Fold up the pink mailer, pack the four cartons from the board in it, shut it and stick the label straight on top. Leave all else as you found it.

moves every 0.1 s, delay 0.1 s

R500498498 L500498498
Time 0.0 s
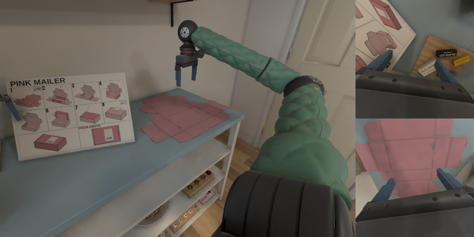C531 R511561438500600500436500423110e616551383 L345575361500600500436500424110e336537235 E450530

E510501
E534503
E567507
E600510
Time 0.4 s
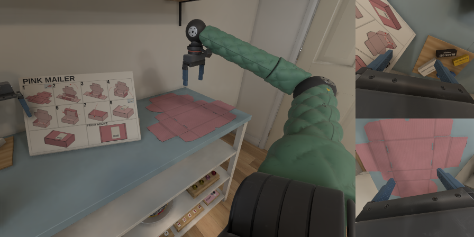C531 R526561436500600500430500428110e627550374 L355574371500600500430500428110e337537247 E454531

E622512
L500499499 E629512
E619511
E593509
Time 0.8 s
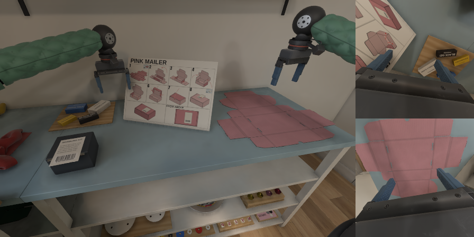C534 R623560399500600500404500470110e682549296 L442573424500600500404500470110e366536323 E483533

E558506
hold
hold
hold
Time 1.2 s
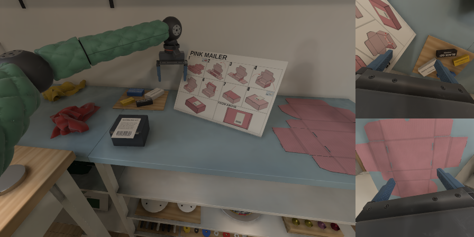C536 R663559361500600500400500496110e694549247 L494573432500600500400500496110e395535354 E498535

hold
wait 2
R474505497 L483499482
R448512495 L467500466
R434513493 L457500458
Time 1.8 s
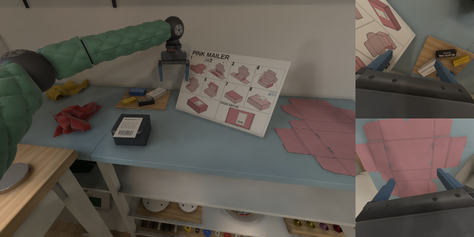C536 R661561360499600500400499497110e693548246 L494573430499600500400499497110e393536354 E498535

R436512493 L460500459e458504481
R438516493e495474515 L461501458e458503479
R439516494e494469518 L463501458e460505478
R439515494e492466522 L464502457e461507476
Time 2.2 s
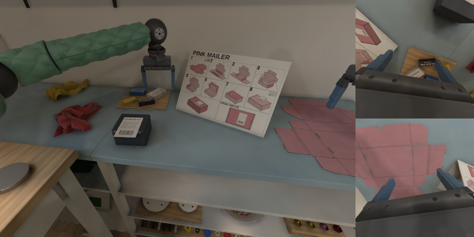C536 R634567358501600500400501497110e693542250 L477574413500600501400500497110e372537344 E498535

R437515494e489463526 L463502457e461507475
R436515494e486460531 L462502456e462507472
R437514494e483459534 L463502456e463507471
R437515494e479459538 L463502456e463507470
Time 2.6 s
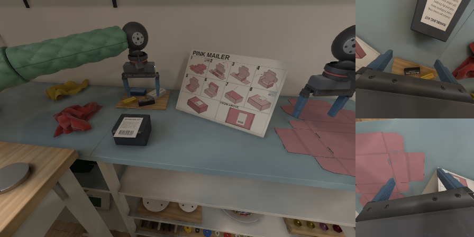C536 R608574356501600500400501497110e689527260 L462575395500600501400500497110e354539332 E498535

R440514494e477461540 L465502459e467507469
R462508496e483475528 L478501473
R487502498 L493500490
L501498498
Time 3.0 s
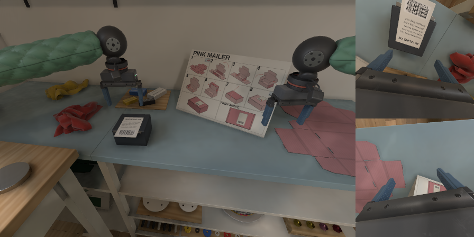C536 R587580354501600500400501497110e683513273 L450576380500600501400500497110e341541320 E498535

hold
hold
hold
R498497499 L497499498
